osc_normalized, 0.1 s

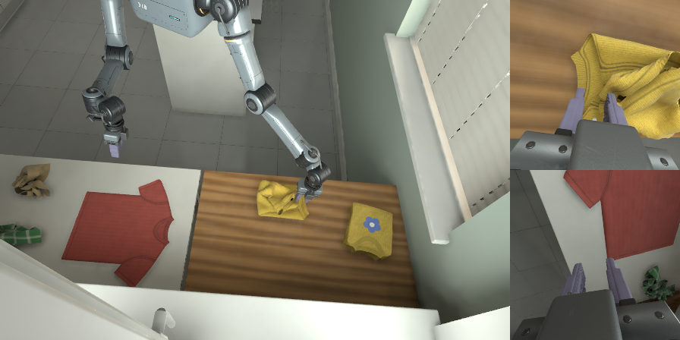R 455 -29 1010, 23 -8 -97, 89 42 18, 34. L 194 686 825, 6 -14 -99, 38 -91 15, 32. Base. Camera 907 753 2093, -49 -21 -84, -46 89 5

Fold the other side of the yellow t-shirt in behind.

[0.000, 0.000, 0.000, 0.000, 0.000, 0.000, 0.28, -0.008, 0.019, 0.010, 0.031, 0.012, 0.001, 0.33, 0.000, 0.000, 0.000]
